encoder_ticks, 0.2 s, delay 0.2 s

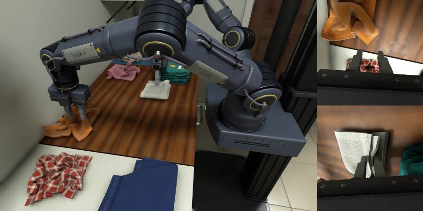R joints 38 47 42 111 -38 38 26, 430 -133 837, 0 45 -89, 0 -89 -45, 16. L joints 16 49 21 63 -35 67 -75, 625 280 927, 11 -5 -99, -99 -11 -10, 34. Torso joints 503. Base. Camera 229 719 1349, 18 -78 -61, -98 -21 -3
2477,2585,2528,3308,1610,2481,2345,16,2229,2601,2282,2765,1650,2806,1200,34,503,0,0,2048

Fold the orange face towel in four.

2486,2575,2538,3307,1620,2494,2336,28,2229,2601,2282,2765,1650,2806,1200,34,503,0,0,2048
